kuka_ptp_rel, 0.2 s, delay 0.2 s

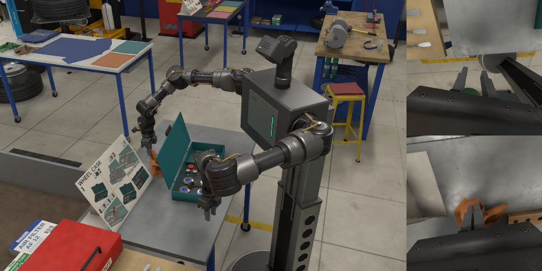R joints 77 59 -118 69 -50 7 -41, 467 -587 926, 0 0 -100, -58 -82 0, 3. L joints 88 9 -113 113 -69 -10 132, 401 79 1023, -1 0 -100, -87 -50 0, 30. Torso joints 934. Base. Camera 881 1136 2168, -33 -77 -54, -91 40 -2

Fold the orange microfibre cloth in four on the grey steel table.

R: PTP_REL {A1 4.38, A2 3.01, A3 1.32, A4 5.82, A5 -5.14, A6 -1.77, A7 1.60}
R: GRIP(0.0)
